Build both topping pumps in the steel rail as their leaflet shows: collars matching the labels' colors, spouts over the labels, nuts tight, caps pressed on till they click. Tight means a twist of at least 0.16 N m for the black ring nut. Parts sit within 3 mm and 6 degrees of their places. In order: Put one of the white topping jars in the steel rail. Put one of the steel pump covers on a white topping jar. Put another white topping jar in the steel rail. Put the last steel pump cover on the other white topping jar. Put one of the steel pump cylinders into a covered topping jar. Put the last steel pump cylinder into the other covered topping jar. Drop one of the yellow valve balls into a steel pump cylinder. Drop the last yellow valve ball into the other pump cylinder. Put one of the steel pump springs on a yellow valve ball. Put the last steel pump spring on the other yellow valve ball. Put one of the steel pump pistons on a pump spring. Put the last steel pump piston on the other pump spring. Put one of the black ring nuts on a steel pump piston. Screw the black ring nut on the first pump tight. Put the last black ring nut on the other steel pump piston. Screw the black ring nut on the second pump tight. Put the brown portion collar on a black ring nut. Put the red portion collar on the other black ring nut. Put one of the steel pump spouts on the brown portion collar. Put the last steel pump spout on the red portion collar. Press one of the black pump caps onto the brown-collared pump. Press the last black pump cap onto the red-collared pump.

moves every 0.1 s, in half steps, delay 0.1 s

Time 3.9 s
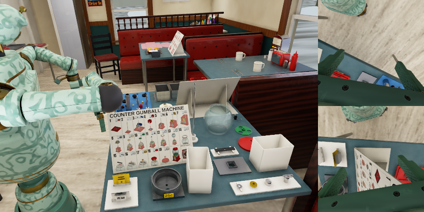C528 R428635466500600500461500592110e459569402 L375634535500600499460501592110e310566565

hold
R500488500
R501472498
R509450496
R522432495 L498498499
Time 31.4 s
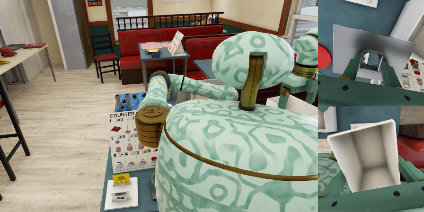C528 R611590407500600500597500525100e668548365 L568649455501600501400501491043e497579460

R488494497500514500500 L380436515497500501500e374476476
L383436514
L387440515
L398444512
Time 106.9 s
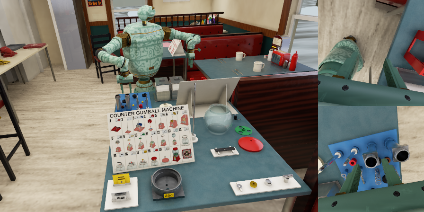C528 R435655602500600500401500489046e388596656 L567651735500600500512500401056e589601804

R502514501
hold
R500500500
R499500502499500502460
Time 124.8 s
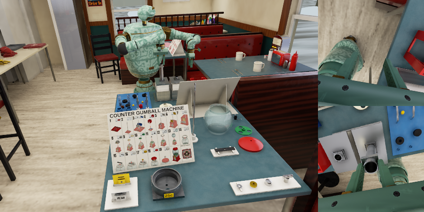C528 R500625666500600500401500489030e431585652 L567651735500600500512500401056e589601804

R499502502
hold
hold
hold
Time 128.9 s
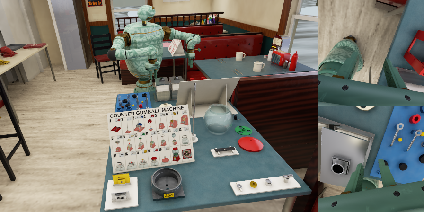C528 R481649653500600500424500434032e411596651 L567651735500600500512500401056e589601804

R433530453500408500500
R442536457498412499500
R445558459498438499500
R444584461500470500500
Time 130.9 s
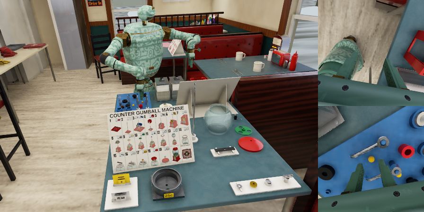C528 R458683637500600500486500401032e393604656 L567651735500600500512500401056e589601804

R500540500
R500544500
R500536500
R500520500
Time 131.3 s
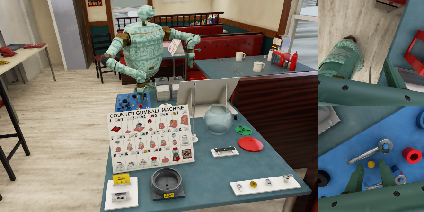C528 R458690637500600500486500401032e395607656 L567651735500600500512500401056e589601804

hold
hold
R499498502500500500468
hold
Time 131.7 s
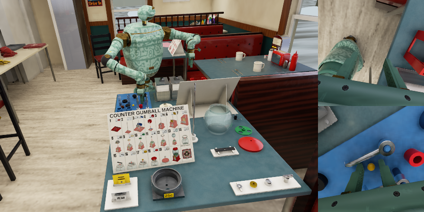C528 R458692637500600500486500401030e396608656 L567651735500600500512500401056e589601804

hold
hold
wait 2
R500484500
R500468500
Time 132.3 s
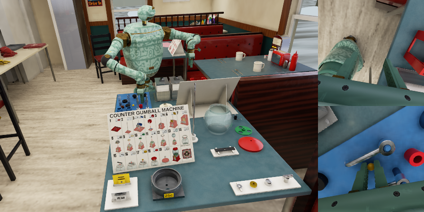C528 R458692637500600500486500401014e396608656 L567651735500600500512500401056e589601804

R502446501
R504432505
R514408508
R528390515
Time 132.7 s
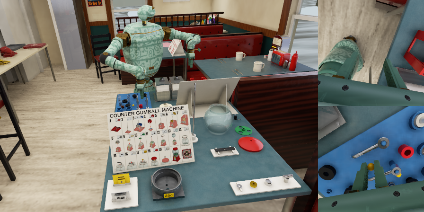C528 R459680637500600500485500401014e393603656 L567651735500600500512500401056e589601804

R546386524
R564394530
R582410539
R595426545
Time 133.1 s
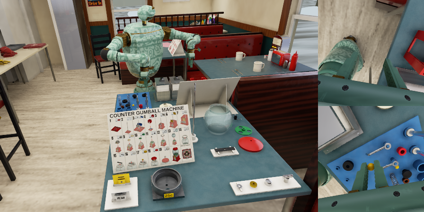C528 R470657642500600500485500401014e398595653 L567651735500600500512500401056e589601804

R606446549499500502500
R614460552
R614470555
R616474556
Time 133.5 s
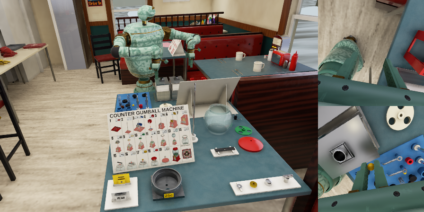C528 R493647652499600500485500401014e418590650 L567651735500600500512500401056e589601804

R619478555
R617480554
R608482550
R596486546
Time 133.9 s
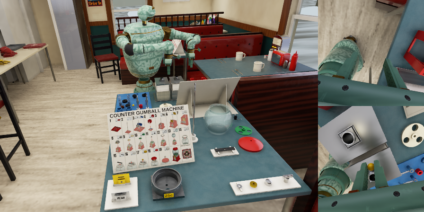C528 R514643662499600500485500401014e443588655 L567651735500600500512500401056e589601804

R570502532
R545520519
R519532507
R506532501
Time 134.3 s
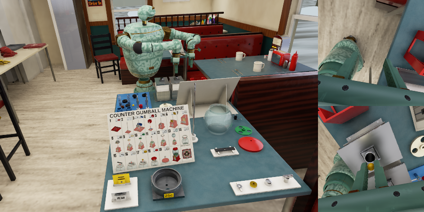C528 R531644669499600500485500401014e458587663 L567651735500600500512500401056e589601804

R498530499
R498526499
R498518499
R500506500
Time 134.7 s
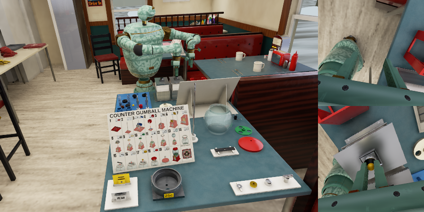C528 R531650669500600500485500401014e459591664 L567651735500600500512500401056e589601804

hold
R499498502
R499498502500500500512
hold
hold
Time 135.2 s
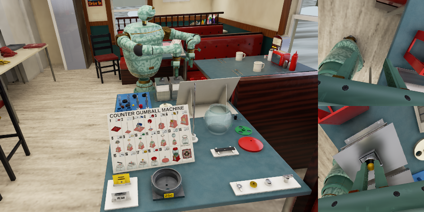C528 R531651669500600500485500401014e459592664 L567651735500600500512500401056e589601804

hold
R500496500
R498486499
R496474500
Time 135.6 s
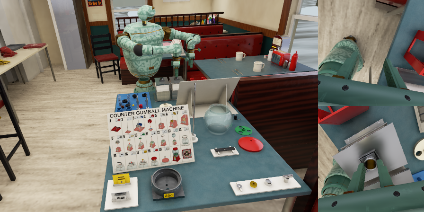C528 R531651669500600500485500401026e459592664 L567651735500600500512500401056e589601804

R488458497
R476450490500500500506e477478484
R454462476
R430484466
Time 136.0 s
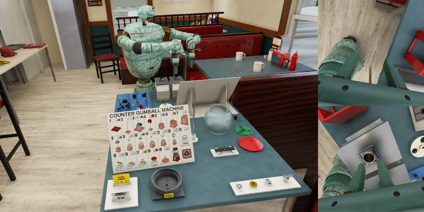C528 R529644669500600500485500401026e457587662 L567651735500600500512500401056e589601804

R409506453
R396520447
R389528443
R389528443
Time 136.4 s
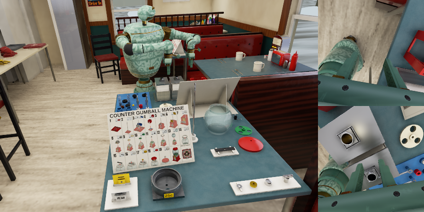C528 R511643659500600499485499401032e439588654 L567651735500600500512500401056e589601804

R390528446
R388528445
R391528444
R391528444
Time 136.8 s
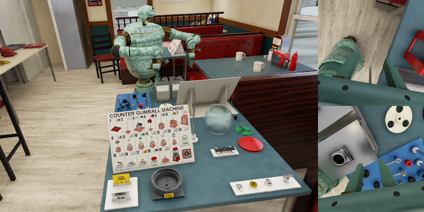C528 R488649648500600499485500401032e416590650 L567651735500600500512500401056e589601804

R393528445
R390528446500500500500
R391534444
R396540444
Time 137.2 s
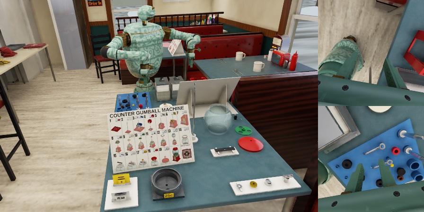C528 R468654638500600500485500401032e396591653 L567651735500600500512500401056e589601804

R407560452
R421576460500500500500
R444590472
R467590482
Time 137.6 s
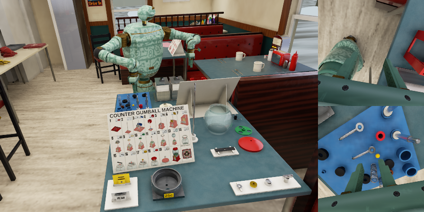C528 R446667626500600500486500401032e383594657 L567651735500600500512500401056e589601804

R486572492
R495550497
R500524500
hold
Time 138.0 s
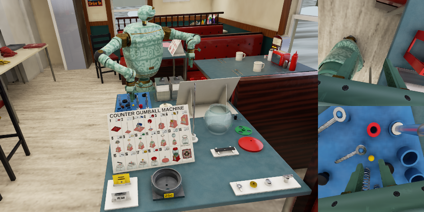C528 R441682624500600500486500401032e384600658 L567651735500600500512500401056e589601804

R502500501
hold
hold
hold
R499520502
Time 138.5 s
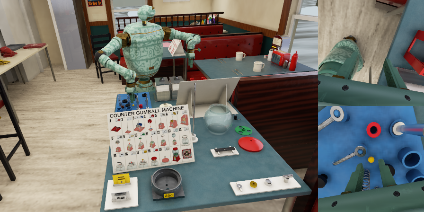C528 R441683624500600500486500401032e384600658 L567651735500600500512500401056e589601804

R497538501
R498544499
R500536500
R500520500
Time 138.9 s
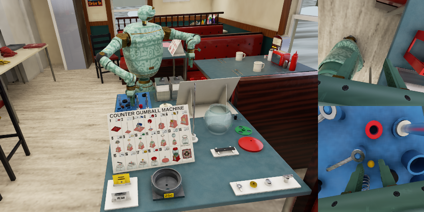C528 R441691623500600500486500401032e386603658 L567651735500600500512500401056e589601804

hold
hold
R499500502500502500468
hold
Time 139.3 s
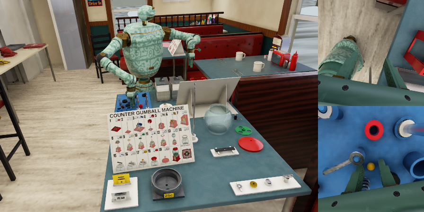C528 R441692624500600500486500401027e387604658 L567651735500600500512500401056e589601804

R500498500500500500500
hold
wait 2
R499484502
R499466502
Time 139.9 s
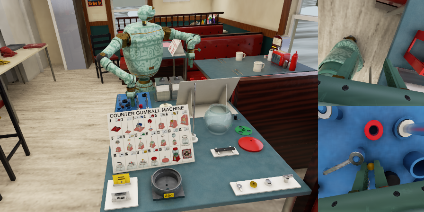C528 R441692624500600500485500401014e387604658 L567651735500600500512500401056e589601804

R502448501
R503434502
R509412508
R517392515
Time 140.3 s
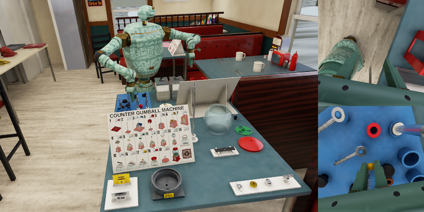C528 R441680624500600500485500401014e384600658 L567651735500600500512500401056e589601804

R529384525
R543386536
R560402547
R576416556
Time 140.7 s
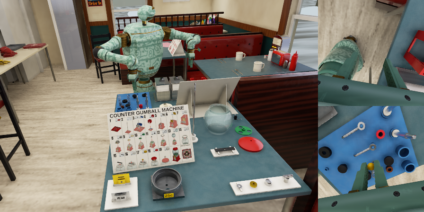C528 R449657629501600499485499401014e382592658 L567651735500600500512500401056e589601804

R588436567
R596456574
R599476576
R602488575
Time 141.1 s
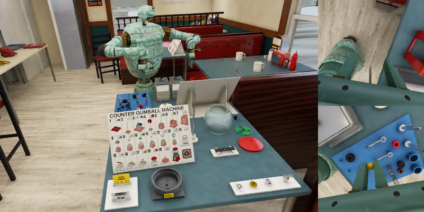C528 R467645643500600500485500401014e394589653 L567651735500600500512500401056e589601804

R603500576500498500500
R600506574
R588508567
R574508555
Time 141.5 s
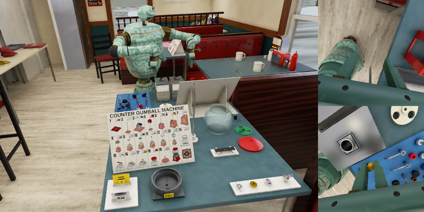C528 R489645658499600500485500401014e415590650 L567651735500600500512500401056e589601804

R553510540
R534514526
R515520514
R506522506
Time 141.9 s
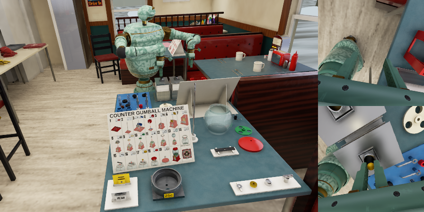C528 R499648666500600500485500401014e428592651 L567651735500600500512500401056e589601804

R502514501
hold
hold
R497500501
R497500501500500500512
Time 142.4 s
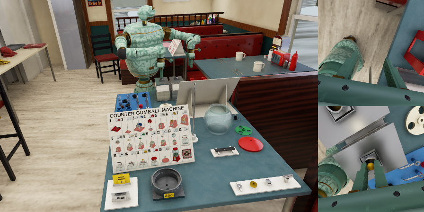C528 R499651666500600500486500401014e429594652 L567651735500600500512500401056e589601804

hold
hold
hold
R500496500
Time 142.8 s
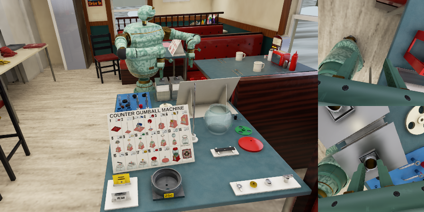C528 R499651666500600500486500401026e429594652 L567651735500600500512500401056e589601804

R500486500
R496476500500500500514
R487474494500504500500
R475480487500510500500
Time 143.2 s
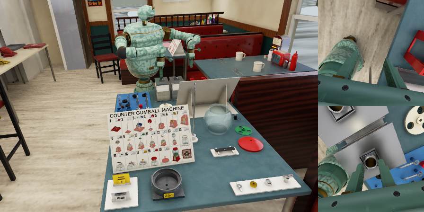C528 R499648666500600500485500401040e428593652 L567651735500600500512500401056e589601804

R454496476500524500500
R433514468500540500500
R413528455502552501500
R402532449502558501500
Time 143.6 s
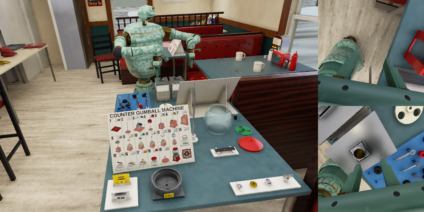C528 R490647661500600500469500405040e419593651 L567651735500600500512500401056e589601804

R396536444500560500500
R396534447500558500500
R395536446500558500500
R395536446500558500500
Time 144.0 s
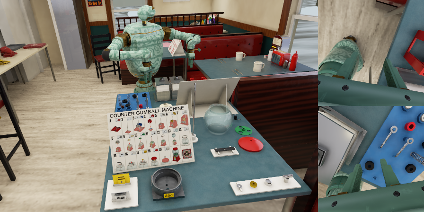C528 R472654652500600500437500422040e397596653 L567651735500600500512500401056e589601804

R394536443500560500500
R396534444500558500500
R402532449502554501500
R414528456502548501500
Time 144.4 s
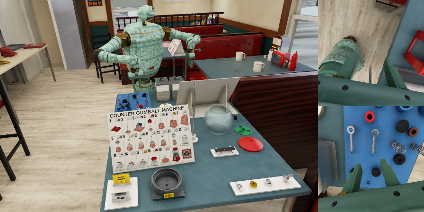C528 R447662639501600500408501460040e379597660 L567651735500600500512500401056e589601804

R436520467500536500500
R457514478499524502500
R479508489499512502500
hold
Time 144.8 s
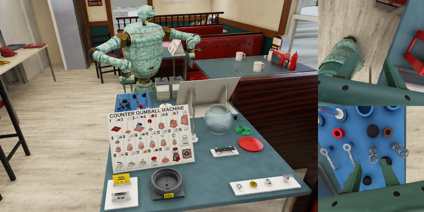C528 R433667631500600500401500487040e371596665 L567651735500600500512500401056e589601804

hold
hold
R500516500
R500534500
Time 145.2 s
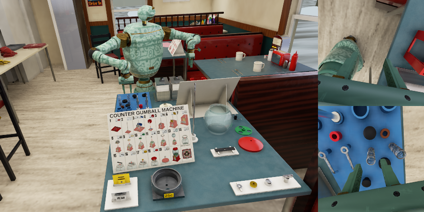C528 R432667631500600500401500488040e371596665 L567651735500600500512500401056e589601804

R500538500
R500528500
R499516502
hold
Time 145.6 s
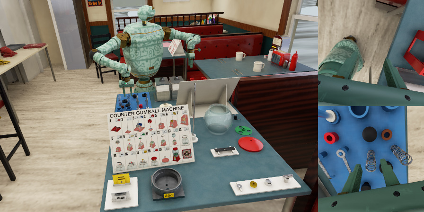C528 R432674631500600500401500488040e372598665 L567651735500600500512500401056e589601804

hold
R500498500498500499460
hold
hold
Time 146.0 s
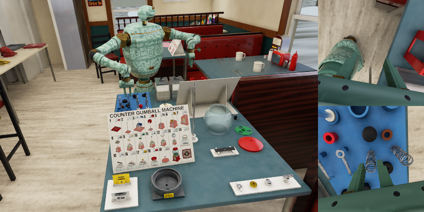C528 R432675631500600500401500488022e372599665 L567651735500600500512500401056e589601804

hold
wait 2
R500476500
R500452500
R500444500
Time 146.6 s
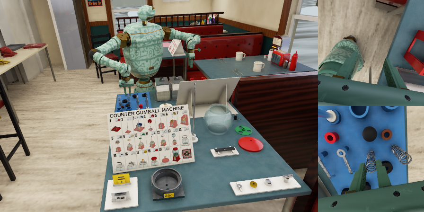C528 R432672631500600499401500488022e371598665 L567651735500600500512500401056e589601804

R499450502
R502448501
R510444506
R533434516
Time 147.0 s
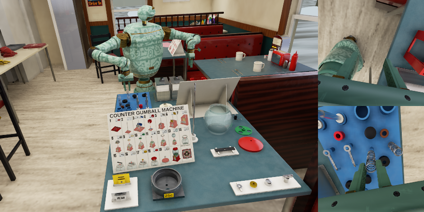C528 R432661631500600499401500488022e370594665 L567651735500600500512500401056e589601804

R560428525
R591436535502500501500
R607450543
R617456547
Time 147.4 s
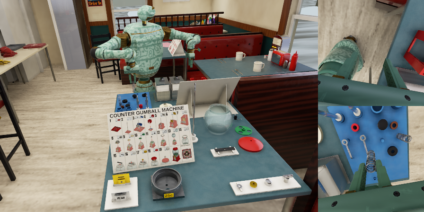C528 R444649635500600500401500489022e376593661 L567651735500600500512500401056e589601804

R616458549
R616458549
R616456549
R616456549
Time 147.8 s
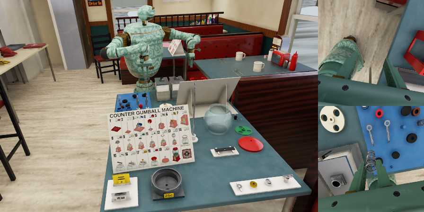C528 R471639646500600500401500489022e397594653 L567651735500600500512500401056e589601804

R616458549
R616458549
R617456547
R617456547
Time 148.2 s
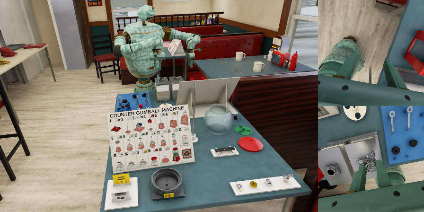C528 R496630656500600500401500489022e422590650 L567651735500600500512500401056e589601804

R614458548498500499500
R612464546
R604474541
R581504532
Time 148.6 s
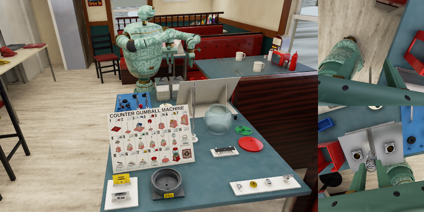C528 R517623664499600500401499489022e447582657 L567651735500600500512500401056e589601804

R559534523
R533550511
R514546504
R502528501
